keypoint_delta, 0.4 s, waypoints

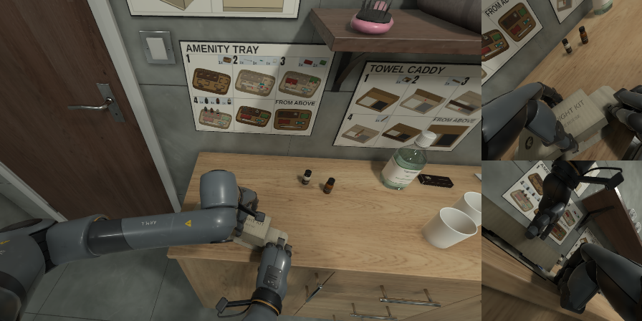R 92 577 239, 27 70 66, 27 -72 64, 0, tips 23 43 81, 23 47 124, 6 44 75, -13 40 67. L 12 543 307, -1 98 -18, -39 -17 -90, 70, tips 17 -3 126, 27 -89 125, 6 -90 124, -16 -90 121. Base. Camera 1388, 0 71 71, 100 0 0

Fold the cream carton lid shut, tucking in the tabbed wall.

R499508500502502498502502498t501500500i499489495m500500500r500500500 L499501493507507519497497493t501473500i498520499m500509499r500503500 B500500500
